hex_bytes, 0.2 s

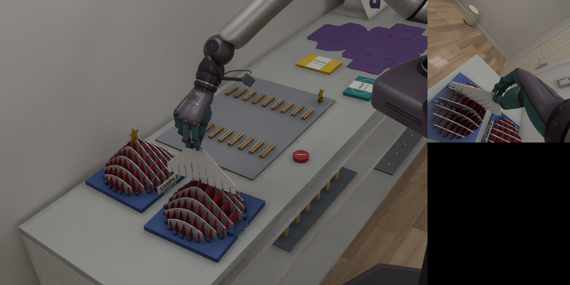R -96 744 1066, -12 99 -1, -52 -7 -85, 0, tips 15 40 124, 24 54 125, 7 53 125, -10 42 60, -21 40 55. Base. Camera 997, -4 57 82, 100 7 0

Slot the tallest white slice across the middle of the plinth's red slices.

8117DA879800800800FFF800800800800800800800800800800800800800800800800800800
